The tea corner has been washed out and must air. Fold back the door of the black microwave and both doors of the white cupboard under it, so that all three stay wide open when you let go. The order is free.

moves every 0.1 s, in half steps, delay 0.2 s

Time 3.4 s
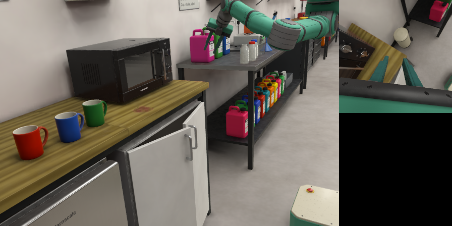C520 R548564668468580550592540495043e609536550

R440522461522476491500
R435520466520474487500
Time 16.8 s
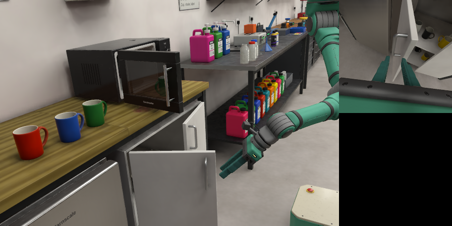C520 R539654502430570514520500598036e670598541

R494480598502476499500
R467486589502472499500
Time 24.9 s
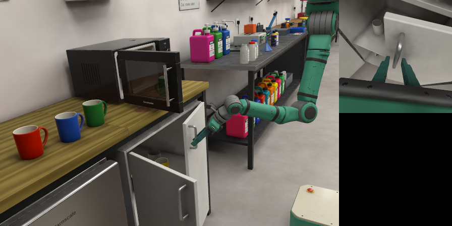C520 R517666594433572518526500597036e656638604

R497500499
R497500504500500500464
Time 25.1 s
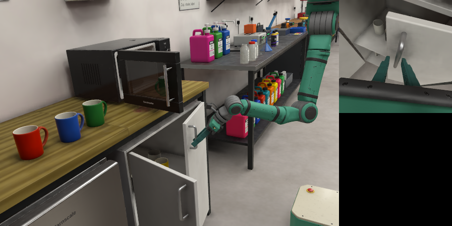C520 R517666593432572518525500597036e657638603

R498500505
hold
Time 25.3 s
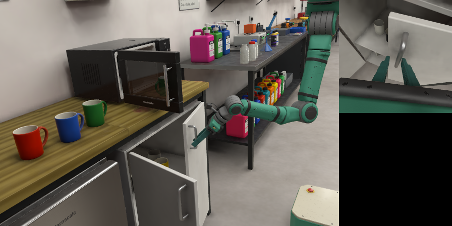C520 R517666593432571517525500597036e657638603

hold
R500500496
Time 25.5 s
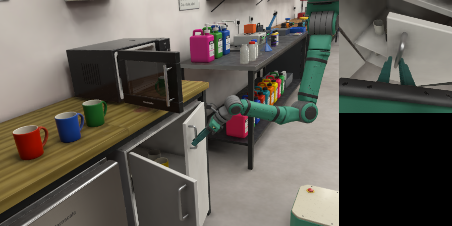C520 R517666594432571518525500597011e657638603

hold
R504500495
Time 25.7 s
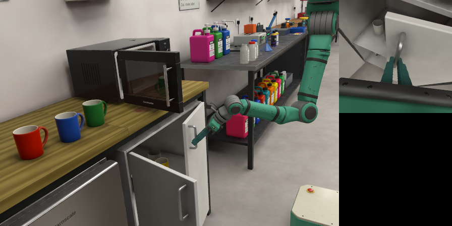C520 R517666594432571518525500597011e657638603

R514500493500498500500
R536500491500498500500
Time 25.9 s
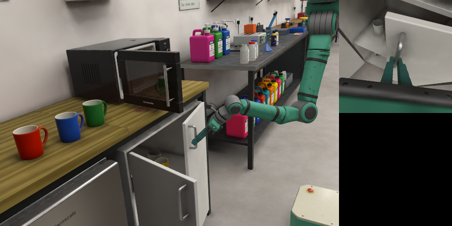C520 R517666594432571518525500597012e656638603

R561500487500498500500
R581500488501496502500
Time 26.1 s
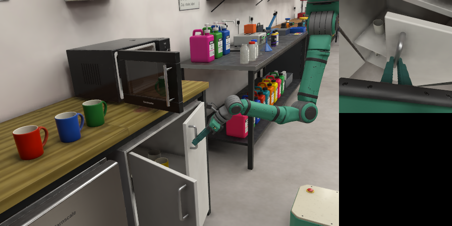C520 R518666594432571517525500597012e657639605

R595500492501496502500
R603500499501498502500
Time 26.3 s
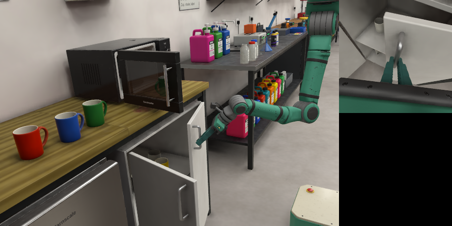C520 R524666592432571516523500597012e662641609

R605500507501498502500
R605500516501498502500
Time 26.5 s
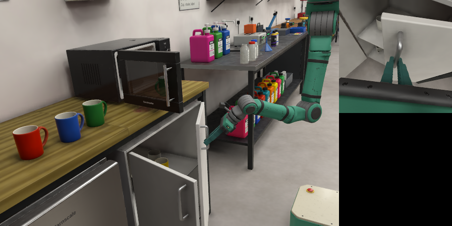C520 R535666591431571515521500598012e669643617

R602500524499498503500
R600500534500498504500e551488618
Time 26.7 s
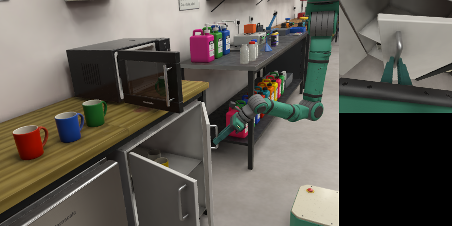C520 R546666592430570515520500598012e676644628

R600500541e549480619
R593500551499500503500e551472613
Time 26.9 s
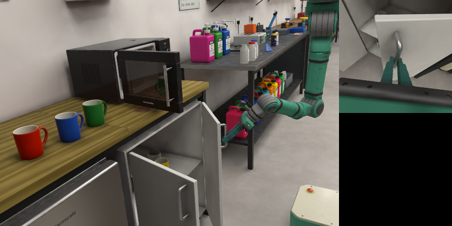C520 R557666594429569514519500598012e683644640

R590500558499500503500e554464610
R585498565500500504500e557456608
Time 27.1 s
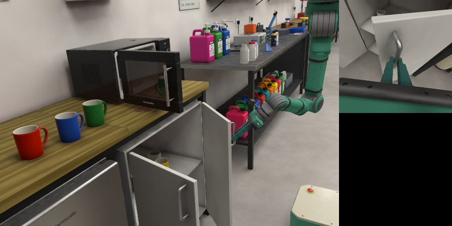C520 R568666598427567513517500598012e689642653

R579498572500502504500e559448602
R574498579500502504500e562438601
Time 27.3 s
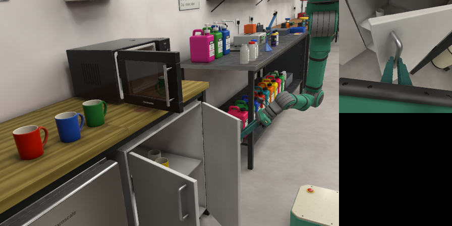C520 R579665603426566512516500599012e695638665

R566498585500502504500e567428596
R561498590500502504500e568420589
